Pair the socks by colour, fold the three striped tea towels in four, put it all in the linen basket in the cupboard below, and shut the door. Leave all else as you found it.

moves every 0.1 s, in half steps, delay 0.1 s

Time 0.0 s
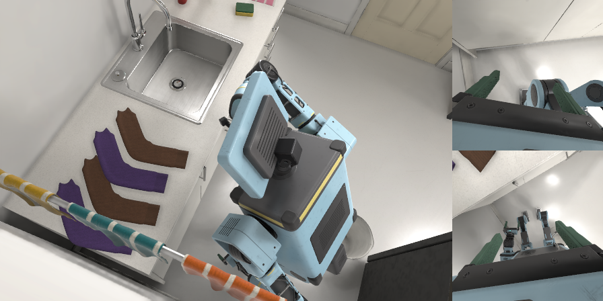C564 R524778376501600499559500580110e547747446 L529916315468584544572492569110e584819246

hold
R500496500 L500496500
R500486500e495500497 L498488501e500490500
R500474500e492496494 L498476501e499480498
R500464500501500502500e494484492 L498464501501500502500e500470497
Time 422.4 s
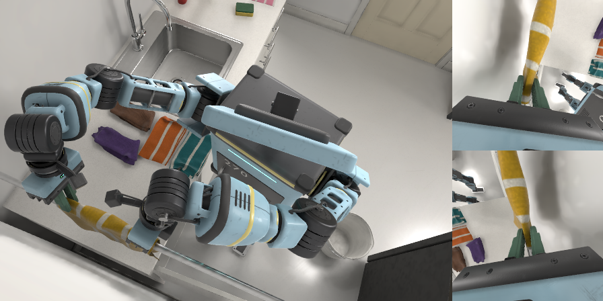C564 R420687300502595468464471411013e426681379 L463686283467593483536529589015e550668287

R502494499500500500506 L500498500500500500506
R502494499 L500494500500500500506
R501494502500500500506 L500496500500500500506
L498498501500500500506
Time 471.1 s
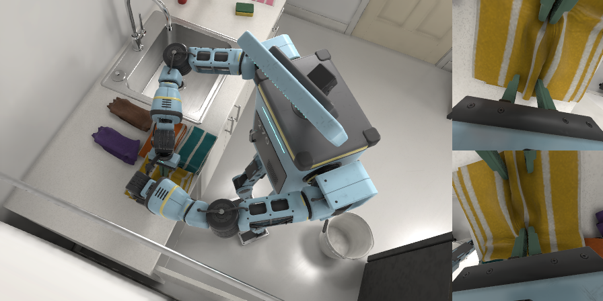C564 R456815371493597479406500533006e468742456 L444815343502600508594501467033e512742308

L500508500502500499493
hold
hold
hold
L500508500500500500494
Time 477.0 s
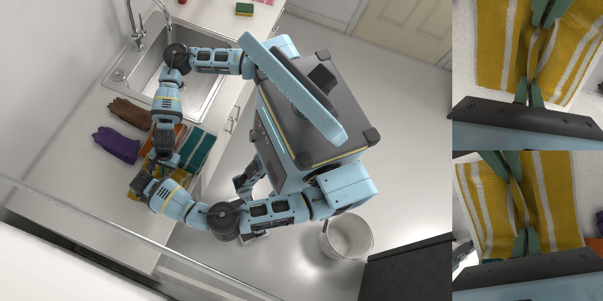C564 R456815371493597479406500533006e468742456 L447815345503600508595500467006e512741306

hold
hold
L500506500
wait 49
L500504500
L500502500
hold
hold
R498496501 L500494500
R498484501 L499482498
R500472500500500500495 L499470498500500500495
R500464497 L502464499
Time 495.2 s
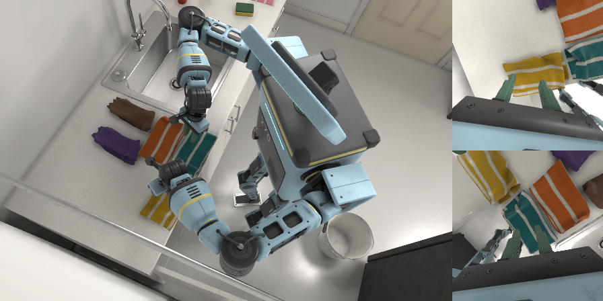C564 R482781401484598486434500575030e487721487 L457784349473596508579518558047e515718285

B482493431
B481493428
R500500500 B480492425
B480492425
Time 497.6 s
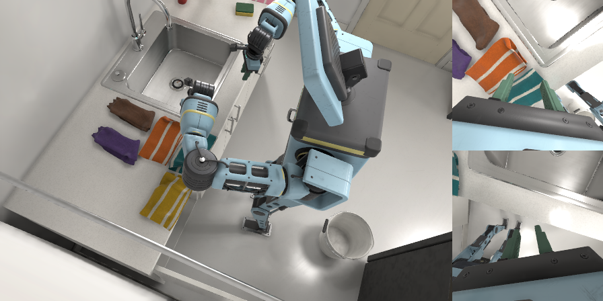C564 R538784479486599499487500599030e600725537 L481784421480597514593514534054e492718337

R549528569502506490500 L517512489499472496500
R549526566502506493500 L515514490499472496504e499498506
R556528568501506494500 L514516491499472496500
R564532569501506494500 L515516493499472498500
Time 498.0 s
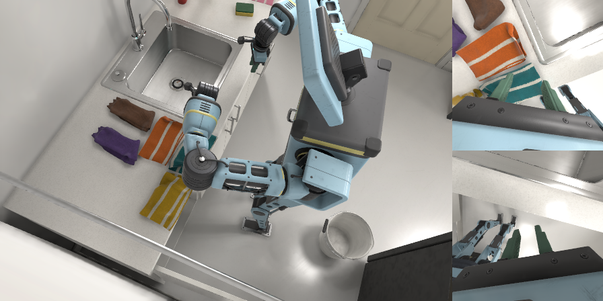C564 R549790493492600499492500600030e619728538 L485787419481598509584511553058e492718338

R572536565502506496500 L515518493499472498500
R574540558502506496500 L515522493499472498504
R572542550501508494500 L512522493499472498500
R565544537501508494500 L512522493499472498500
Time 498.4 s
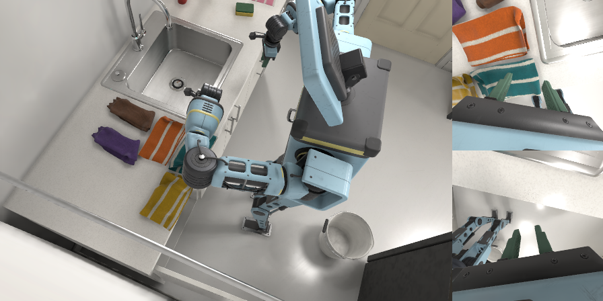C564 R565798507496600500496500600030e639729534 L488791417481598504571511570062e492720340

R552550522502506496500e544506484 L511522494499474498500
R539552507500506497500 L507522496499480498500
R530558496502508499500 L506520498499484498500
R528566490502508499500 L507520496499488498500
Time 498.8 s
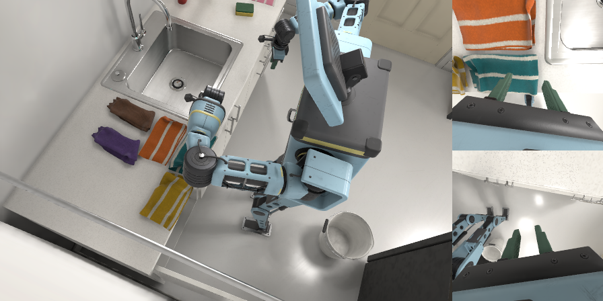C564 R576809510499600500501500600030e646729531 L490796416481598500557511581062e492723342

R524572488500506500500 L505518496500490500500
R521578491500506500500 L505518496500492500500
R519584492500506500500 L506520498500492500500
R519590492498506501500 L504520499500490500500
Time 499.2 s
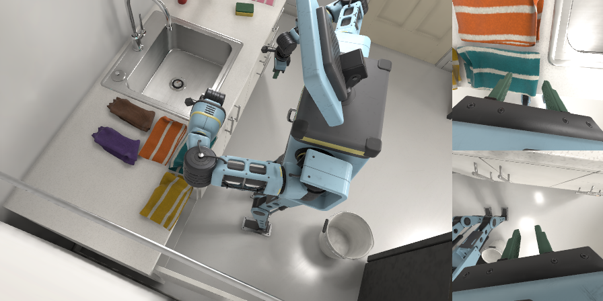C564 R581826508499600501506499600030e640731533 L492800415482598498551511585062e492726343

R518596490498508501500 L502518499500490500500
R515596493500508500500 L502516499500492500500e501504504
R511578494 L502514499500494500500e501502504
R506554495500502500500 L500510500500494500500e500502503
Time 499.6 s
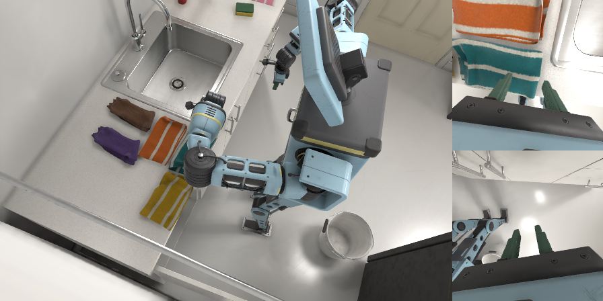C564 R585847507499600501512499599030e628736536 L492804415482598497545511589062e492727344

R503528497
hold
hold
hold
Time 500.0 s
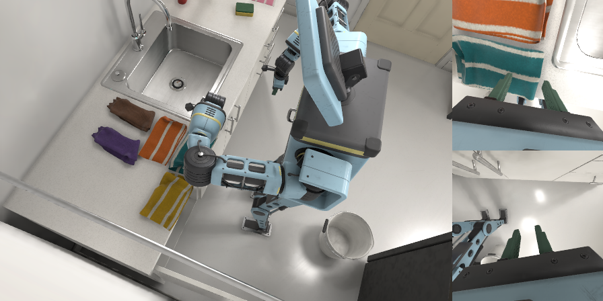C564 R585852506499600501512499599030e625738536 L492805415482598497543511590062e492727344

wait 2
R503498500
R504496499 L502498499
R503496500
hold
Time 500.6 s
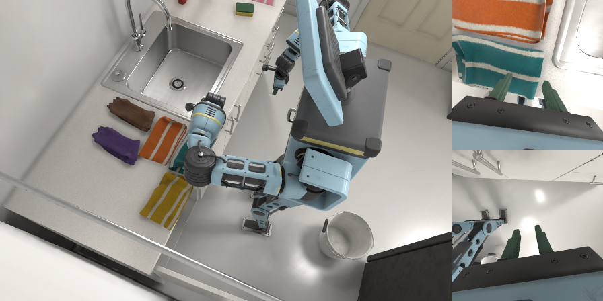C564 R586851506499600501512499599030e626738536 L492805415482598497543511590062e492727344

hold
L501516502502500499503
L501530502
L502536499
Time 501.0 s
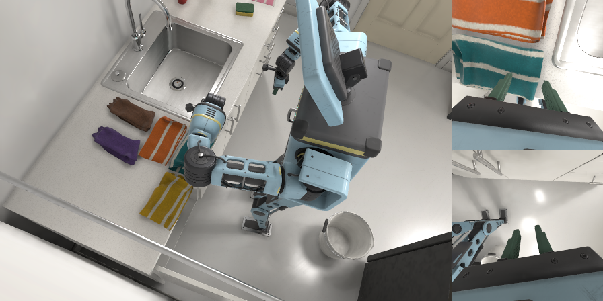C564 R586851506499600501512499599030e626737536 L493808415483598497543510590065e492729344

L500532500
L501526502
L500518500
L500514500
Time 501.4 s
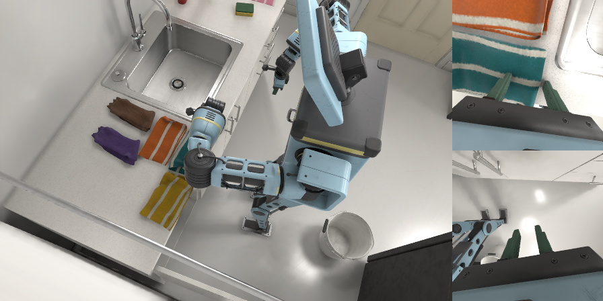C564 R586851506499600501512499599030e626737536 L493814415482598497543510590065e492733345

L500514500
hold
R500500500
L499514498497500500500
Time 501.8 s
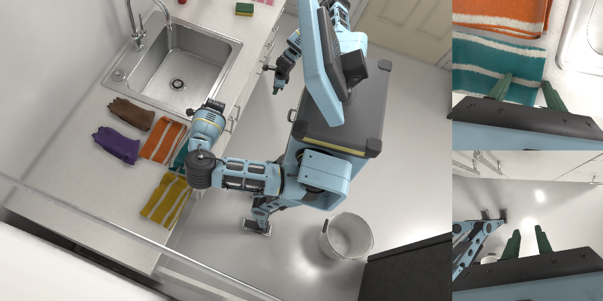C564 R586851506499600501512499599030e626737536 L493814415483599498543509590064e493733344

hold
hold
hold
L499510498491500495500
L499508498487498490492
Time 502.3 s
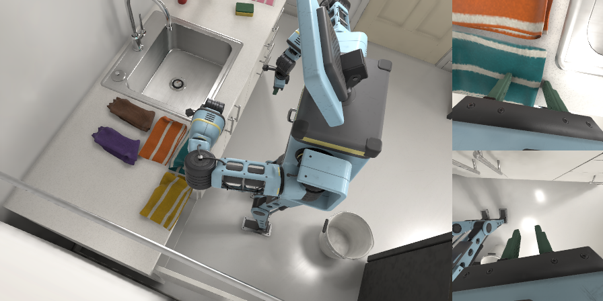C564 R586851506499600501512499599030e626737536 L493814415484599498544508590065e493734344

L499508496488498495500
L495508491491500502486
L492508484493500504500
L489508480491498505490
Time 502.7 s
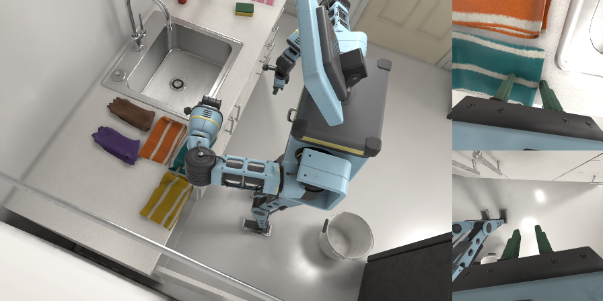C564 R586851506499600501512500599030e626737536 L493814416489599493544511589050e493734346

L489508480489498506500
L489508480489500506490
L489508480488500505500
L489508480487500506490
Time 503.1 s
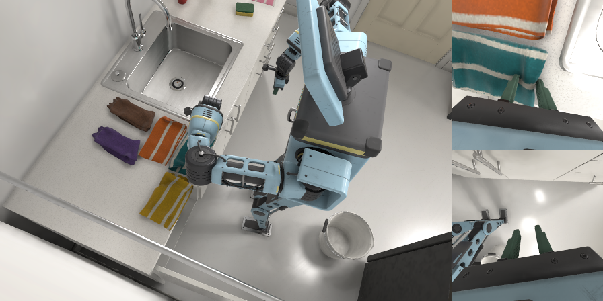C564 R586851506499600501512500599030e626737536 L492814414486599489543516589034e493733347

L489508480485500507500
L490506482484500508490e504490520
L490508482487500506500
L492506484493500504491
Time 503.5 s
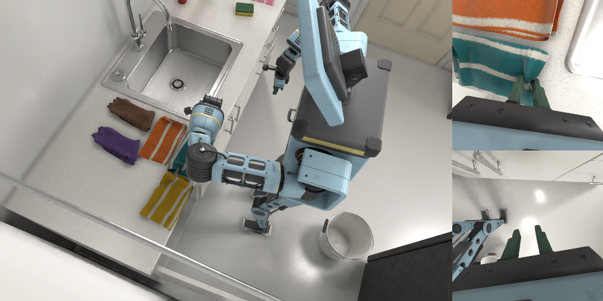C564 R586851506499600501512500599030e626737536 L491814411483597481543524587017e493732350

L490504482494498502491
L494500487497500503495
L496500493498500501500
L497498497
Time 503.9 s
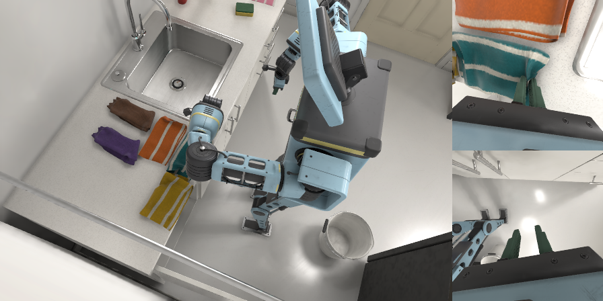C564 R586851506499600501512499599030e626737536 L490814409482596479542527587004e493731349

L499498498
L500498500
hold
hold
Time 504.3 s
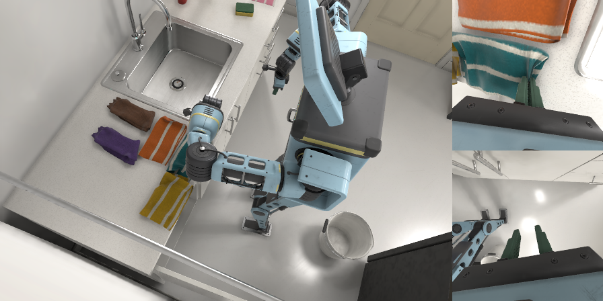C564 R586851506499600501512499599030e626737536 L490814409482596479542527587003e493731349

hold
L501498502504500499510
L502496506507500496518
L502496506509500495500
L504496507509500495504
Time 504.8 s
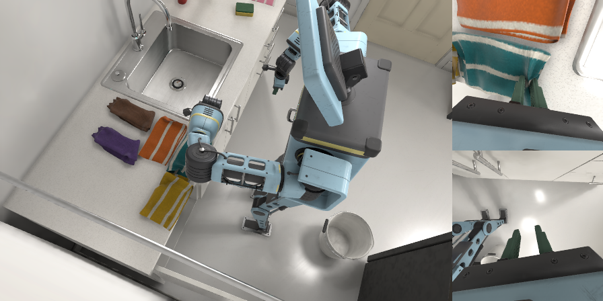C564 R586851506499600501512499599030e626737536 L490813409483597482542524588021e493731347

L507496515511500494500
L512494527515500493500
L513494531516500492500
L512490527516500492515
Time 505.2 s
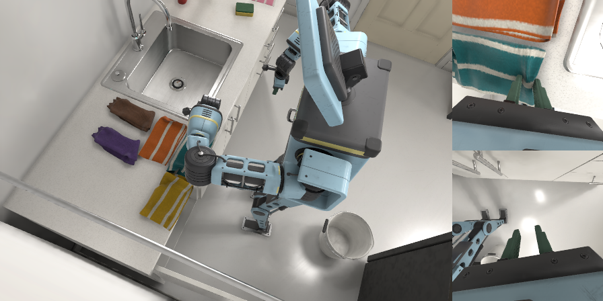C564 R586851506499600501512499599030e626737536 L492812414488599491543513589024e493732345

L505472512516502492500
L496456493515502493512e496476457
L491466476509500495500
L486488465504500499510
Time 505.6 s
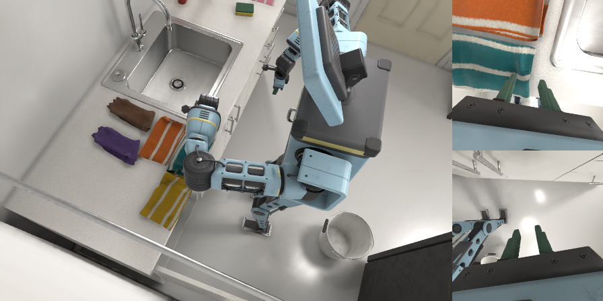C564 R586851506499600501512499599030e626737536 L492805415493600503544501590049e492729338

L481502451
L475504445
L484504462
hold
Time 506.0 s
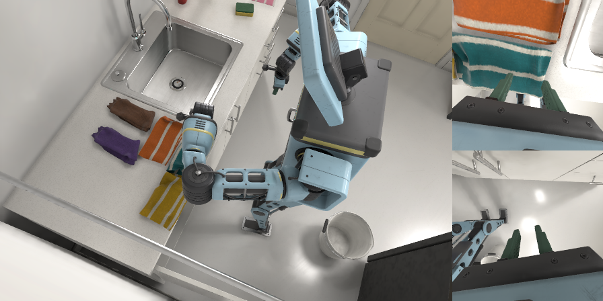C564 R586851506499600501512499599030e626737536 L487805404493600504544499590060e492729327

hold
hold
L500500500
hold
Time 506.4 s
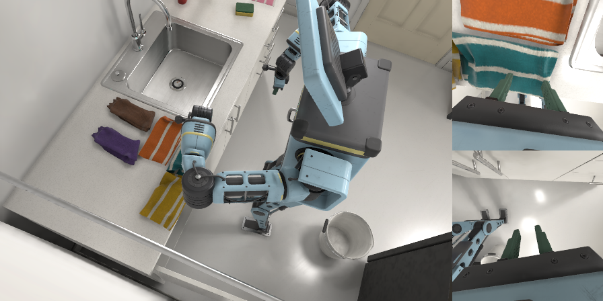C564 R586851506499600501512499599030e626737536 L487805404493600504544500590060e492729327

L499506498
L499516498499498498500
L499526498499498498496
L499528498
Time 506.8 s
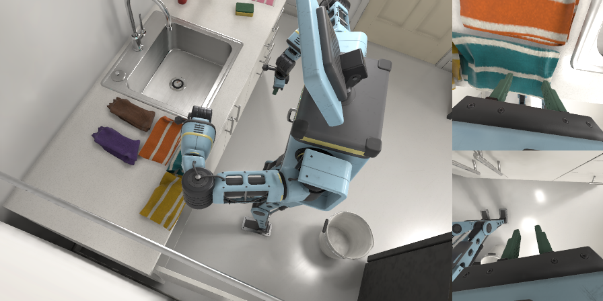C564 R586851506499600501512499599030e626737536 L487807404494600503543500590060e492731328

L499524498
L499520498
L500518500
L500518500
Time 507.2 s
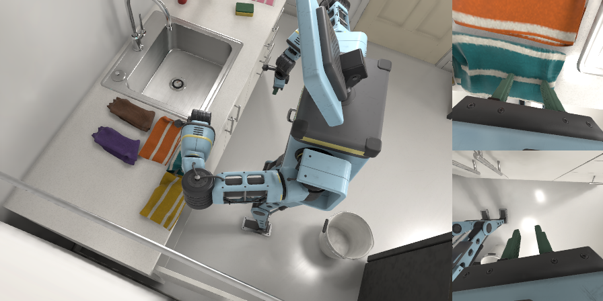C564 R586851506499600501512499599030e626737536 L487812403494600503543500590056e492734328

L498514501
hold
hold
hold
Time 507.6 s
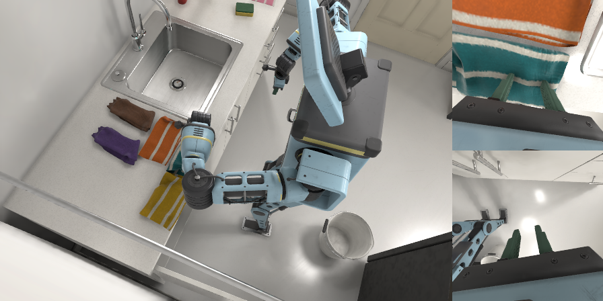C564 R586851506499600501512499599030e626737536 L487814403494600503543500590056e492735328

L500506500
L500508500500500500492e498496504
hold
hold
hold
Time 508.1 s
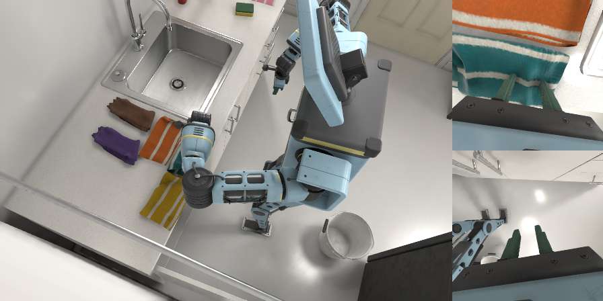C564 R586851506499600501512499599030e626737536 L487814404494600503543500590048e492734329

L500506497500500500492
hold
L499508498500500500492
hold
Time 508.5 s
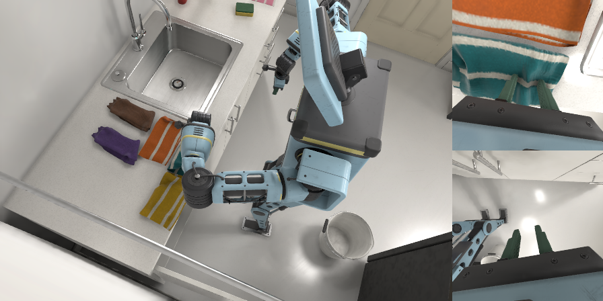C564 R586851506499600501512499599030e626737536 L487814403494600503543500590035e492734329

L502506499500500500492
hold
L500506497499498498492
hold
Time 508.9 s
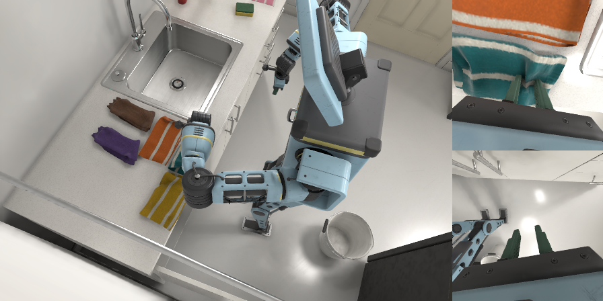C564 R586851506499600501512499599030e626737536 L487814404494600503543500590022e492734329

L500508497500500500490
L500508497500500500490
L500506497
L500506497498500501493
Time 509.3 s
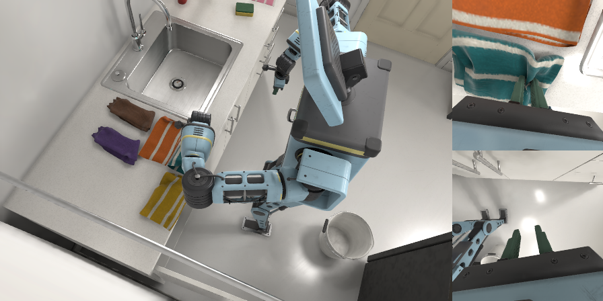C564 R586851506499600501512499599030e626737536 L487814404494600503543499590014e492734329

hold
hold
L499508498499500498500
L499508498499500498495
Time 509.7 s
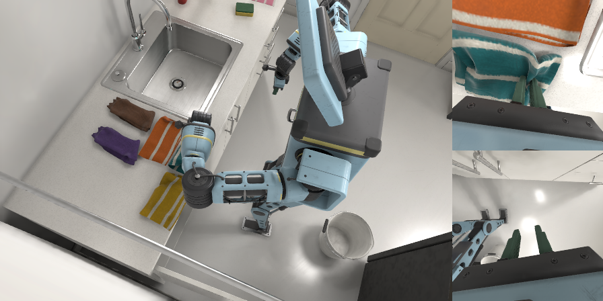C564 R586851506499600501512499599030e626737536 L487814404493600503543500590010e492734329

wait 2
L500508497
L500506497
hold
L499504498
hold
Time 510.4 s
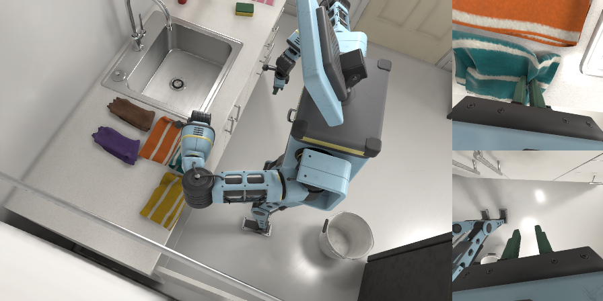C564 R586851506499600501512499599030e626737536 L487814404494600503543500590009e492733329

hold
hold
L500498497
L501488494
L499478493
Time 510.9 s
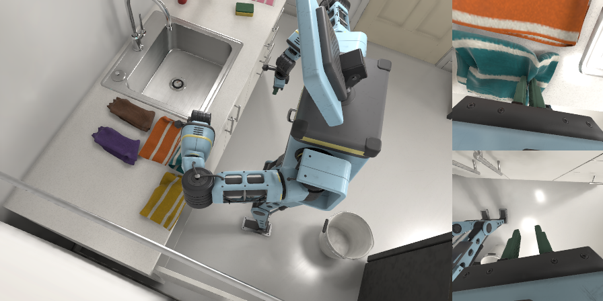C564 R586851506499600501512499599030e626737536 L487812403494600503543500590006e492733328

L498470491
L499464493
L498464494
L499464493
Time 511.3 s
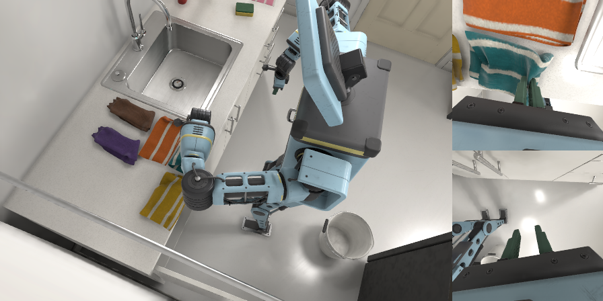C564 R586851506499600501512499599030e626737536 L487805402494600503543500590006e492729326

L499466493
L499474496
L499484496
L500492497
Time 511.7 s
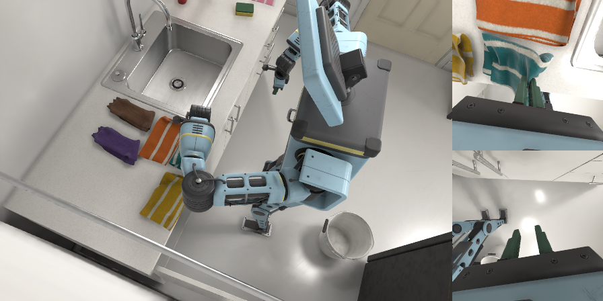C564 R586851506499600501512499599030e626737536 L486799400494600503543500590006e492726324

hold
hold
hold
L496478493500494500500
L496454483500486500500e505470481
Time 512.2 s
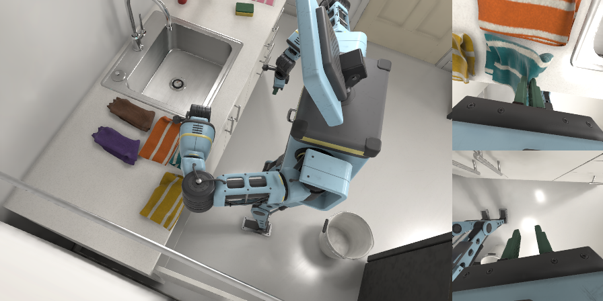C564 R586851506499600501512499599030e626737536 L486797400494600503541500591006e492725323

L496434473501476502500e509458470
L495426468501472502500e510458465
L497430468501470502500
L501444473500470500500
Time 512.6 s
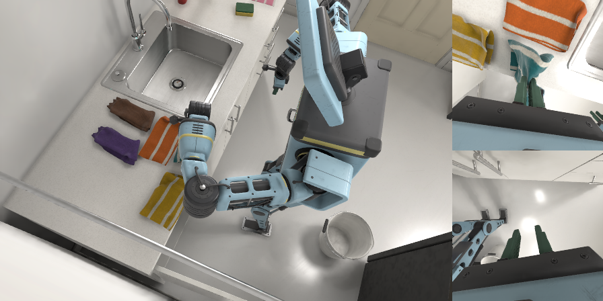C564 R586851506499600501512499599030e626737536 L485782393492600502523499597006e495716316

L506466479500470500500
L510484484500470500500
L513492484500470500500
L517492486500468500500
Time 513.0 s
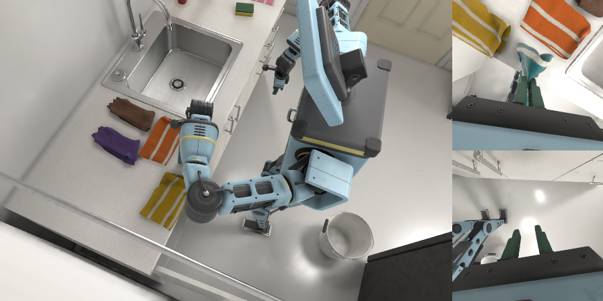C564 R586851506499600501512499599030e626737536 L487777389492600501500499600006e496714312

L523494487500470500500
L524496485500470500500
L526496484500470500490
L527496486500470500500e505488491
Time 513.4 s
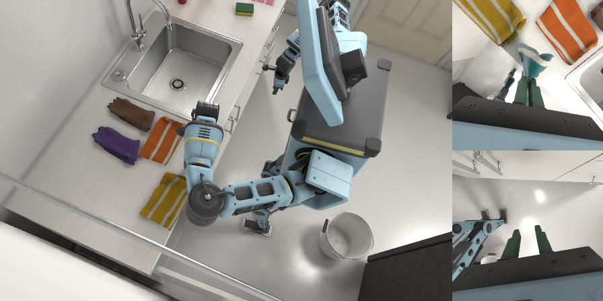C564 R586851506499600501512499599030e626737536 L492775386492600499477499597005e497713309

L529496484500470500500
L529498484499468498500
L527500483500468497500
L526500481502470499500
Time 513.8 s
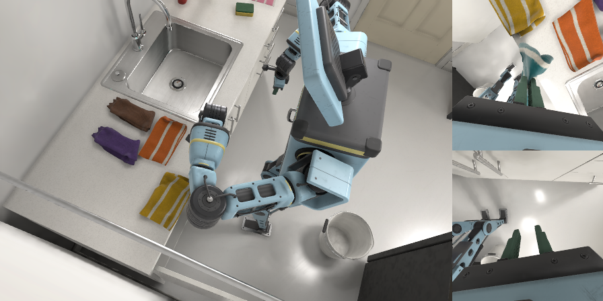C564 R586851506499600501512499599030e626737536 L499775382493600497454499589005e498711307

L525500480501470502500
L522502477501470502500
L523508471501470502500
L523512465501470502500
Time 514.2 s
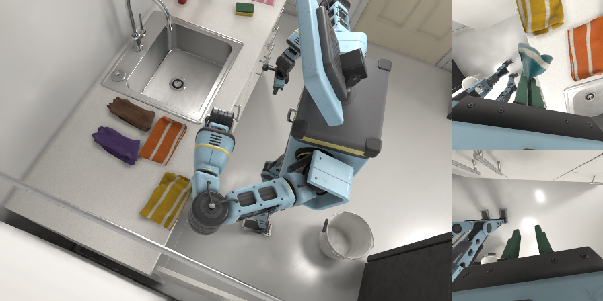C564 R586851506499600501512499599030e626737536 L504776377492600497435498576005e500712303

L521516459501470502500
L518518456501470502500e518506459
L517522455501470502500e521508457
L513524456501468502500
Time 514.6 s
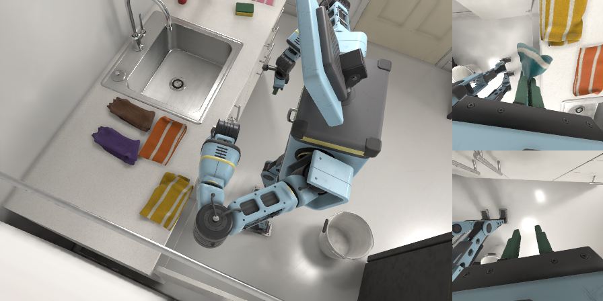C564 R586851506499600501512499599030e626737536 L508780368492600496420496559005e503714294

L507528455501468502500
L501528457501472502500
L495530460501478502500
L491532464503484503500
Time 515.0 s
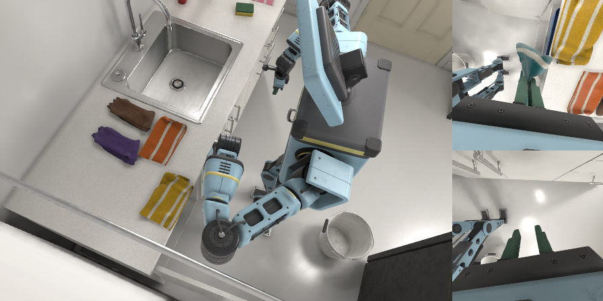C564 R586851506499600501512499599030e626737536 L508786358491600495409494541005e509718285

L486540465
L485548463501496502500
L485554463
L485562463500500503500
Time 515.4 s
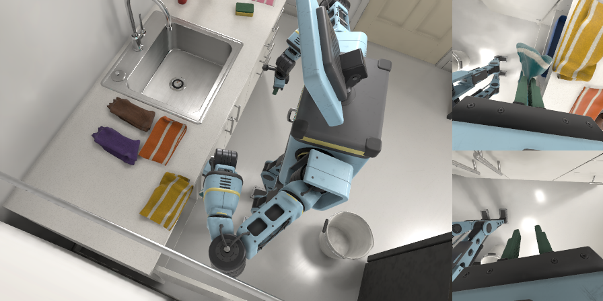C564 R586851506499600501512499599030e626737536 L505796350490599496407492537005e515724277

L482570463e524524475
L481576461503500503500e523522478
L483582460503500503500e522524479
L483588460
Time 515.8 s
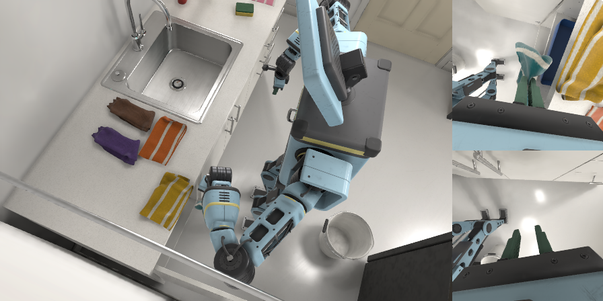C564 R586851506499600501512499599030e626737536 L501813341488599497408490537005e519730272

L481592458500500503500
L481592458501500504500e515536490
L485574466
L491552476
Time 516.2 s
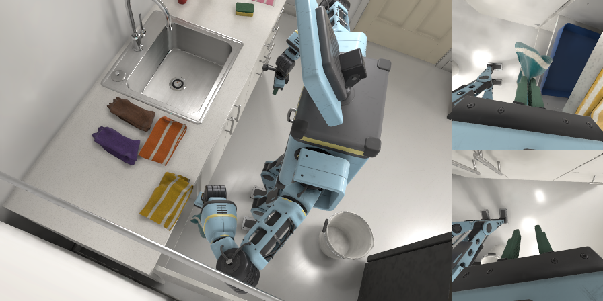C564 R586851506499600501512499599030e626738536 L498832333487599497408489538005e522737271

L494526489
hold
L500498500
hold
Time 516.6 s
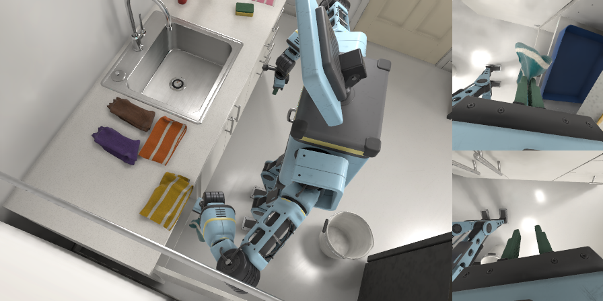C564 R586851506499600501512499599030e626737536 L497836331486599497408488538005e522738271

hold
hold
L501498502
L503496500
hold
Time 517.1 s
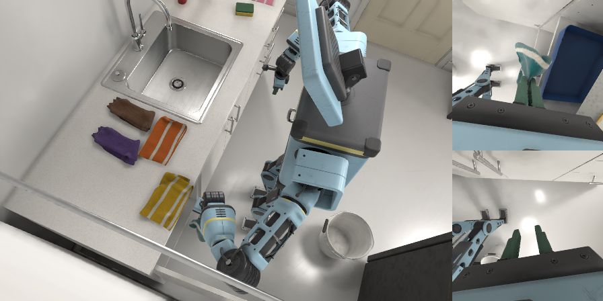C564 R586851506499600501512499599030e626737536 L497835331486599497408488538005e522738271

hold
hold
hold
hold
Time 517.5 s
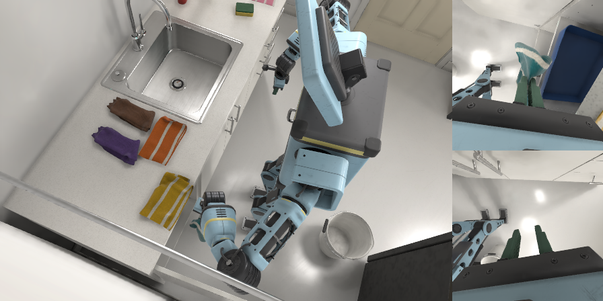C564 R586851506499600501512499599030e626737536 L497835331486599497408488538005e522738271

hold
hold
hold
Le512514493
